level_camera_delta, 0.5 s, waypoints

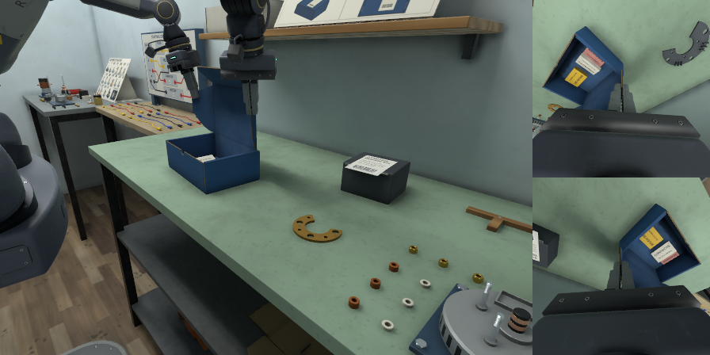R -32 119 703, 4 96 27, -99 2 11, 2. L -210 119 942, 27 96 -3, 19 -2 98, 2. Base. Camera 315, 0 38 93, 100 0 0

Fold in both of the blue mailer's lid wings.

R464502515504579500498 L505501461499421497498 B500500500
